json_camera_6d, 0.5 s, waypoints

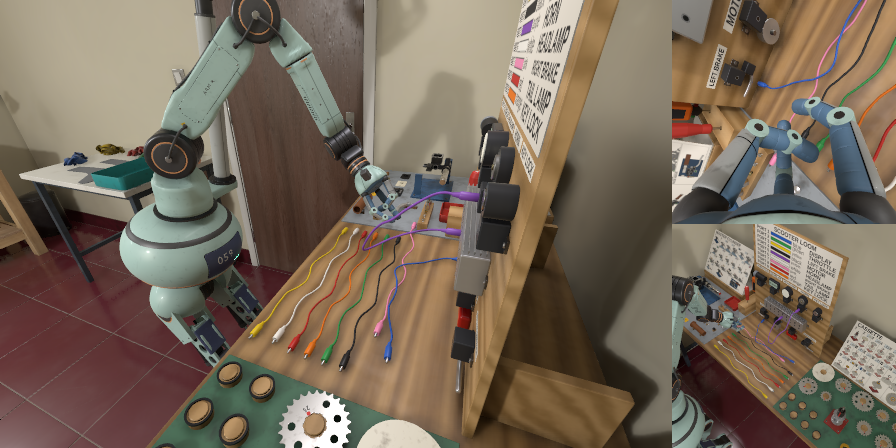R 160 -27 805, 59 79 -16, -56 54 63, 28, tips 0 28 103, 17 10 147, -16 9 147. Base. Camera 1305, -4 -88 -48
{"arm": {"position": [0.160, -0.027, 0.805], "rotation": [-0.584, 0.278, -0.763, -0.560, 0.542, 0.626], "gripper": 0.028, "thumb": [0.000, 0.028, 0.103], "index": [0.017, 0.010, 0.147], "middle": [-0.016, 0.009, 0.147]}, "base": [0.000, 0.000, 0.000]}

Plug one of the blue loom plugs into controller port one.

{"arm": {"position": [0.258, 0.033, 0.809], "rotation": [-0.615, 0.293, -0.732, -0.522, 0.545, 0.656], "gripper": 0.028, "thumb": [0.000, 0.028, 0.103], "index": [0.017, 0.009, 0.147], "middle": [-0.016, 0.009, 0.146]}, "base": [0.000, 0.000, 0.000]}
